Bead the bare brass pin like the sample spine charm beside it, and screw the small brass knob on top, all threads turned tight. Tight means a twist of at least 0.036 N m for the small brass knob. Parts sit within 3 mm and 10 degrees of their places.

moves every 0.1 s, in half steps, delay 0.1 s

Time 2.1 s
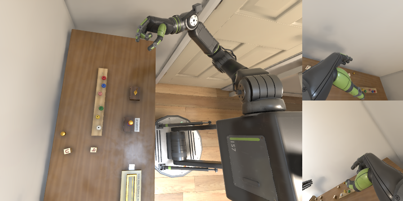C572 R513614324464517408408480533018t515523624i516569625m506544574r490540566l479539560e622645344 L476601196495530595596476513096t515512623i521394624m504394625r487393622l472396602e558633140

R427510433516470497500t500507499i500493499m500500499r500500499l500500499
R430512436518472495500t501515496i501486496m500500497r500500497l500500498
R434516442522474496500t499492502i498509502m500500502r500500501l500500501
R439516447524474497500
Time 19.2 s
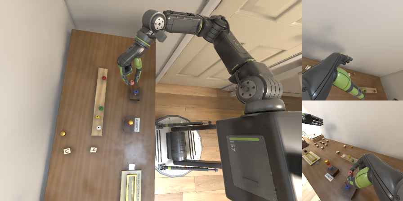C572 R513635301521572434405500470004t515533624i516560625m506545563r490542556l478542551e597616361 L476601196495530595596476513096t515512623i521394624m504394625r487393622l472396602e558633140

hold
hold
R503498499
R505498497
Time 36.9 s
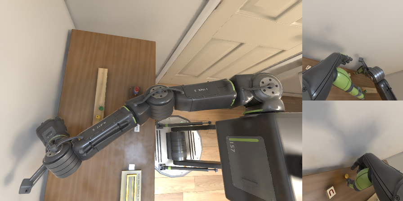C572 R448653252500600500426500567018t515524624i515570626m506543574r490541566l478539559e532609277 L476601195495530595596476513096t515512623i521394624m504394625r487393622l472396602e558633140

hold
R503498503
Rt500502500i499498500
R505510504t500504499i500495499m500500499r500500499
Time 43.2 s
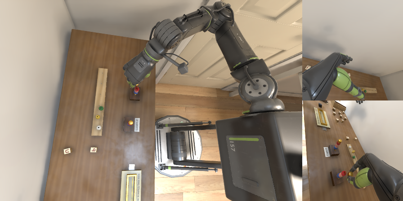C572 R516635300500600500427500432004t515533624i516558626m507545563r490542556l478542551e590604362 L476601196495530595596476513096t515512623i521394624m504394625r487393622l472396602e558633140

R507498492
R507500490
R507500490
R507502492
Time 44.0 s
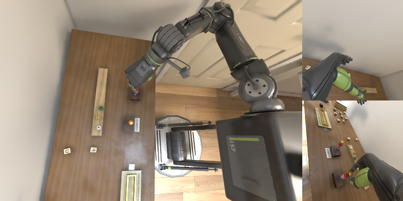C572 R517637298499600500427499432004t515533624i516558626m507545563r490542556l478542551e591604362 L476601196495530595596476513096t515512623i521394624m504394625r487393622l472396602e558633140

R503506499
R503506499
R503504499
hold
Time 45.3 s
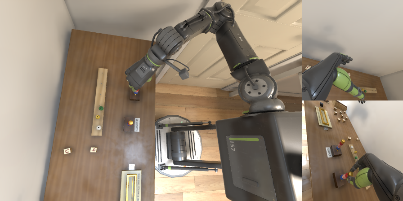C572 R517638298499600500427499432006t515531624i516560626m507545564r490542557l478542551e591604362 L476601196495530595596476513096t515512623i521394624m504394625r487393622l472396602e558633140

Rt497497500i503503500m500500502r500499502
Rt492499500i507501500m500500502r500499503l501499502
Rt489503500i511497500m500500502
Rt490506500i510495500m500500502l501500502
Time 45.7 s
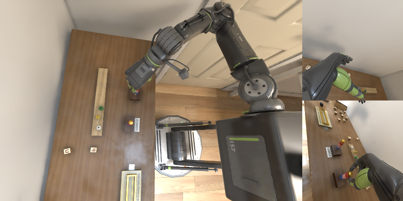C572 R517639298499600500427499432009t508530625i523562626m507545566r491541560l479541553e591604362 L476601196495530595596476513096t515512623i521394624m504394625r487393622l472396602e558633140

Rt495507500i505494500r500500501
Rt501507499i499494499m500500502r500500501l500500501
Rt505506500i496493499
Rt506504500i496495499r500500501
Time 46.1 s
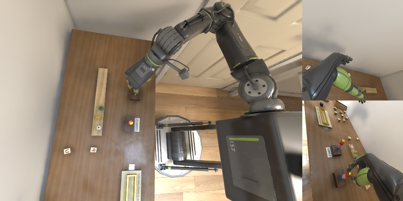C572 R517639298499600500427499432000t505537624i526555626m507545569r491541561l478541555e591604362 L476601196495530595596476513096t515512623i521394624m504394625r487393622l472396602e558633140

hold
Rt505502500i497497499l500500501
Rt505502499i496497498
Rt507502499i496498498
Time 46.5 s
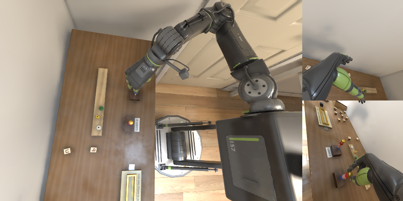C572 R517638298499600500427499432000t507535625i523556626m507545569r491541562l478541556e591604362 L476601196495530595596476513096t515512623i521394624m504394625r487393622l472396602e558633140

Rt507502499i495498499
Rt508503499i496497499m500500501
Rt507504499i496496499
Rt506504499r500500501
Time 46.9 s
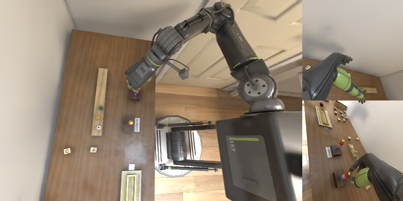C572 R517639298499600500427499432003t512533625i518558626m507545569r491541562l478541556e591604362 L476601196495530595596476513096t515512623i521394624m504394625r487393622l472396602e558633140

Rt504500500i498500500
Rt503498500i499503500
Rt502495500i499505500
Rt499496499i500504499
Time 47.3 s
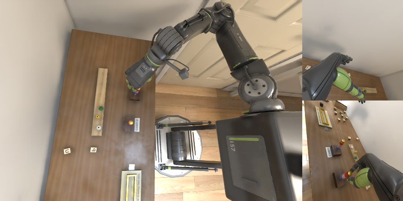C572 R517638298499600500427499432009t516530625i515562626m507545570r491541562l478541556e591604362 L476601196495530595596476513096t515512623i521394624m504394625r487393622l472396602e558633140

Rt494498500i505502500
Rt489502500i510498500
Rt488506500i512495500
Rt492507500i507493500
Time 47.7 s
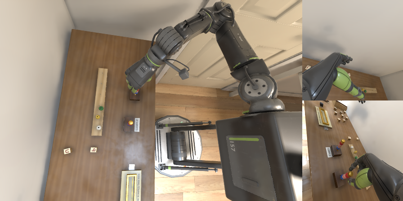C572 R517639298499600500427499432007t506531625i525561626m507545570r491541562l478541556e591604362 L476601196495530595596476513096t515512623i521394624m504394625r487393622l472396602e558633140

Rt498507499i501494499
Rt503507499i497493499
Rt505506499i496494499
Rt505503500i497496499
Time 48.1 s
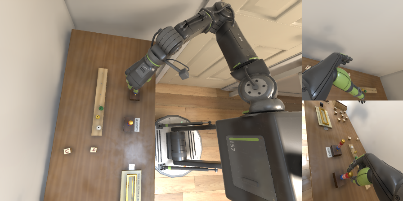C572 R517639298499600500427499432000t504538624i526555626m507545570r491541562l478541556e591604362 L476601196495530595596476513096t515512623i521394624m504394625r487393622l472396602e558633140

Rt505502500i497497499
Rt506502500i497498499
Rt506502500i496498499
Rt507502499i495498498
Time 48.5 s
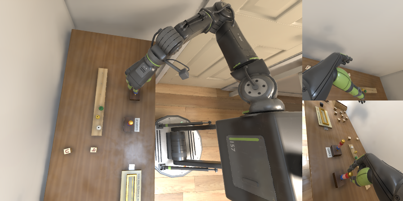C572 R517638298499600500427499432001t507535625i522557626m507545570r491541562l478541556e591604362 L476601196495530595596476513096t515512623i521394624m504394625r487393622l472396602e558633140

Rt508502499i495497498
Rt508503498i496496498
Rt507504499i497496499
hold
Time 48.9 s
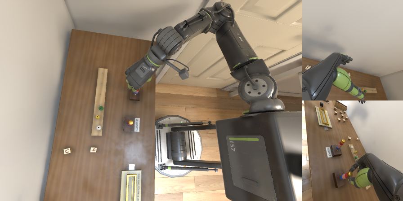C572 R517639298499600500427499432004t515533625i516558626m507545570r491541562l478541556e591604362 L476601196495530595596476513096t515512623i521394624m504394625r487393622l472396602e558633140

Rt503499500i499501500
Rt501496500i499504500
Ri499505500
Rt496497500i503503500
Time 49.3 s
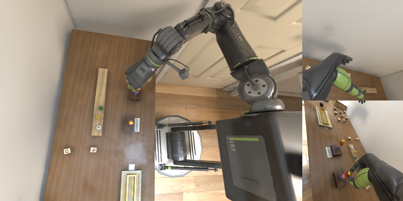C572 R517639298499600500427499432009t516529625i515562626m507545570r491541562l478541556e591604362 L476601196495530595596476513096t515512623i521394624m504394625r487393622l472396602e558633140

Rt491501500i508500500
Rt488504500i512496500
Rt489506500i510494500
Rt496507499i504494499
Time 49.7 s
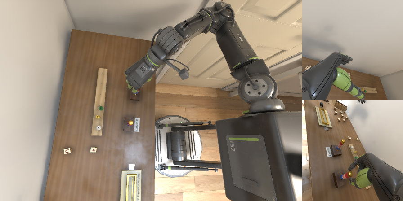C572 R517639298499600500427499432004t503533625i528558626m507545570r491541562l478541556e591604362 L476601196495530595596476513096t515512623i521394624m504394625r487393622l472396602e558633140

Rt502507499i499493499
Rt505507499i495494499
Rt505503500
hold
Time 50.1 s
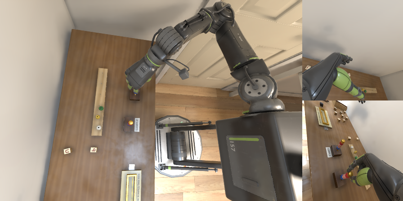C572 R517638298499600500427499432000t505537624i525555626m507545570r491541562l478541556e591604362 L476601196495530595596476513096t515512623i521394624m504394625r487393622l472396602e558633140

Rt505502500i497497499
Rt506502500i497498499
Rt507502499i496498498
Rt508502499i496497498
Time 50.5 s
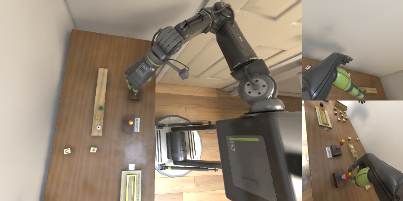C572 R517638298499600500427499432001t507535625i522557626m507545570r491541562l478541556e591604362 L476601196495530595596476513096t515512623i521394624m504394625r487393622l472396602e558633140

Rt508503499i495497499
Rt508504499i496496499
hold
Rt503500500i499500500
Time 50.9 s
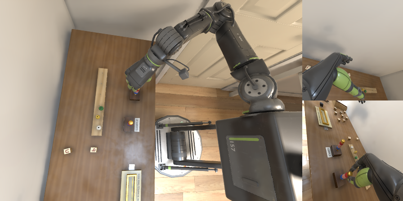C572 R517638298499600500427499432004t515533625i516559626m507545570r491541562l478541556e591604362 L476601196495530595596476513096t515512623i521394624m504394625r487393622l472396602e558633140

Rt501497500i499503500
Rt501495499i499504499
Rt498496499i501503499
Rt493499500i506501500
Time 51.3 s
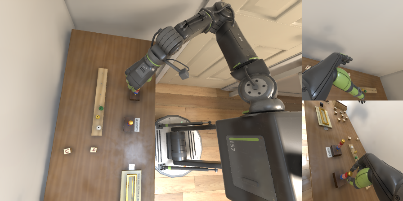C572 R517639298499600500427499432010t515529624i516562625m507545570r491541562l478541556e591604362 L476601196495530595596476513096t515512623i521394624m504394625r487393622l472396602e558633140

Rt489503500i511498500
Rt488506500i511495500
Rt493507500i506494500
Rt499507500i500494500
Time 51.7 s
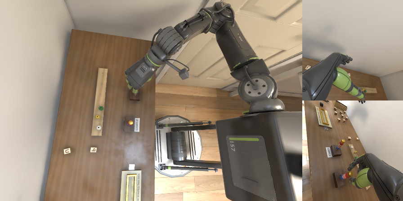C572 R517639298499600500427499432003t502533624i528558626m507545570r491541562l478541556e591604362 L476601196495530595596476513096t515512623i521394624m504394625r487393622l472396602e558633140

Rt504507500i496493499
Rt506506500i496494499
Rt505503500i497496499
Rt505502500i497497499
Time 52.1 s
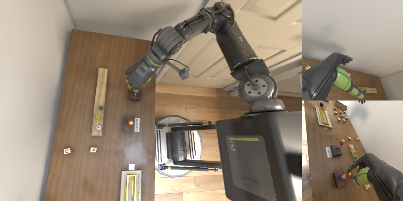C572 R517638298499600500427499432000t505537625i525555626m507545570r491541562l478541556e591604362 L476601196495530595596476513096t515512623i521394624m504394625r487393622l472396602e558633140

Rt506501499
Rt507501499i497498498
Rt508502499i496498498
Rt508503499i495497498
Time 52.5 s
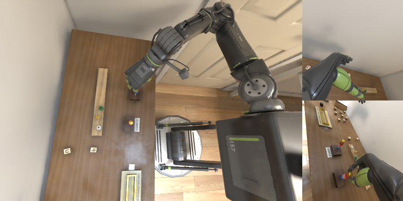C572 R517639298499600500427499432003t509534625i522557626m507545570r491541562l478541556e591604362 L476601196495530595596476513096t515512623i521394624m504394625r487393622l472396602e558633140

Rt507504499i495496499
Rt506504499i497496499
hold
Rt502498500i499502500
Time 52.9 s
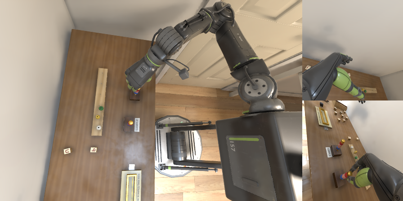C572 R517639298499600500427499432004t515533625i516559626m507545570r491541562l478541556e591604362 L476601196495530595596476513096t515512623i521394624m504394625r487393622l472396602e558633140

Rt501496500i499505500
Rt500496499
Rt495498500i504502500
Rt490501500i509499500
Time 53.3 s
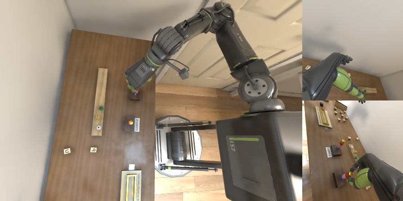C572 R517638298499600500427499432010t515529625i516563626m507545570r491541562l478541556e591604362 L476601196495530595596476513096t515512623i521394624m504394625r487393622l472396602e558633140

Rt488505500i512495500
Rt491507499i508494499
Rt497507499i503494499
Rt503506500i498494499
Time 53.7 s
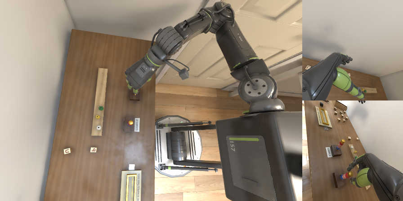C572 R517638298499600500427499432001t503535624i528557626m507545570r491541562l478541556e591604362 L476601196495530595596476513096t515512623i521394624m504394625r487393622l472396602e558633140

Rt505506500i496494499
Rt505503500
Ri497497499
Rt505502500i497497499
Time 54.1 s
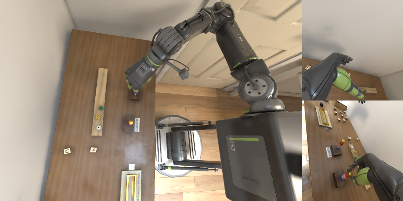C572 R517638298499600500427499432000t505537624i525555626m507545570r491541562l478541556e591604362 L476601196495530595596476513096t515512623i521394624m504394625r487393622l472396602e558633140

Rt506502500i496498499
Rt507502499i495498499
Rt508502499i495498499
Rt508503498i495497498
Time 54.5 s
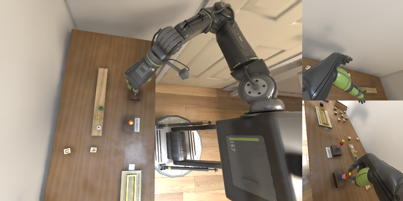C572 R517638298499600500427499432003t509534625i520558626m507545570r491541562l478541556e591604362 L476601196495530595596476513096t515512623i521394624m504394625r487393622l472396602e558633140

Rt508504498
hold
Rt503500500i499500500
Rt501497500i499504500
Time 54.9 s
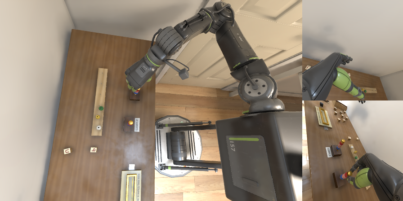C572 R517639298499600500427499432005t516532624i516559626m507545570r491541562l478541556e591604362 L476601196495530595596476513096t515512623i521394624m504394625r487393622l472396602e558633140

Rt500496500i499505500
Rt497497500i502503500
Rt491500500i507500500
Rt488504500i511496500
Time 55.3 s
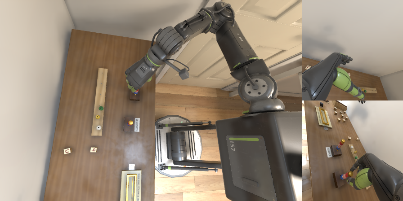C572 R517638298499600500427499432009t510529624i520562626m507545570r491541562l478541556e591604362 L476601196495530595596476513096t515512623i521394624m504394625r487393622l472396602e558633140

Rt489506500i511494500
Rt495506500i505494500
Rt501506500i500494500
Rt505507500i496494499
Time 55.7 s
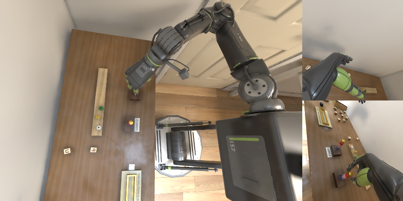C572 R517638298499600500427499432000t504537625i527555626m507545570r491541562l478541556e591604362 L476601196495530595596476513096t515512623i521394624m504394625r487393622l472396602e558633140

Rt506504500i496495499
hold
Ri497497499
Rt505502499i496497498
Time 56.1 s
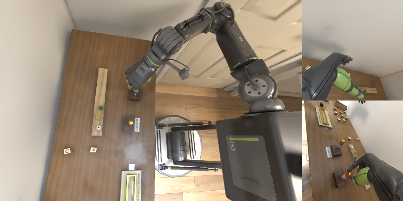C572 R517638298499600500427499432000t506536625i524555626m507545570r491541562l478541556e591604362 L476601196495530595596476513096t515512623i521394624m504394625r487393622l472396602e558633140

Rt507502499i496498498
Rt508502499i496498498
Rt508503499i495497499
Rt507504499i495496499
